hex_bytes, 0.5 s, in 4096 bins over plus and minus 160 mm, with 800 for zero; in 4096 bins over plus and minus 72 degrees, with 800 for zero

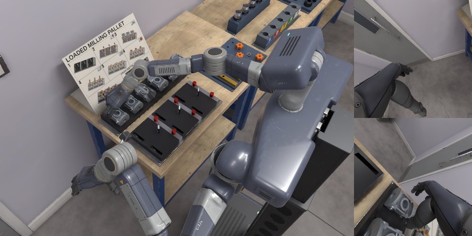R -232 1144 872, -26 94 22, -64 0 -77, 74, tips 15 3 124, 24 92 126, 6 91 125, -10 40 66, -21 39 59. L -211 944 413, 7 99 -13, 97 -10 -24, 96, tips 15 12 123, 21 -106 124, 4 -106 125, -13 -107 122, -28 -104 102. Base. Camera 1215, 3 81 59, 100 -3 0

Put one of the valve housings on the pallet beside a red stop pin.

8467FD8CF8008008005637FF84280A7FF7C58007FF7B5800800800800800800800800800800800800800000800800800800800800800800800800800800800800800800800800
